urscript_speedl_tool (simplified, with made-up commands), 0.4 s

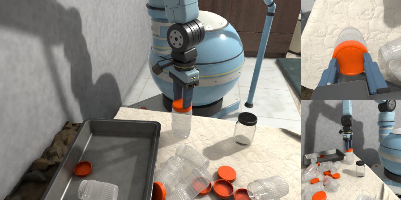R 89 466 668, -1 100 0, 47 0 -88, 42. Camera 618, -2 57 82, 100 4 0

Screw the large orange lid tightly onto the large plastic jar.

speedl(in_tool([0.001, 0.000, 0.050, 0.00, 0.00, 0.34]), a=5)
rq_move(140)
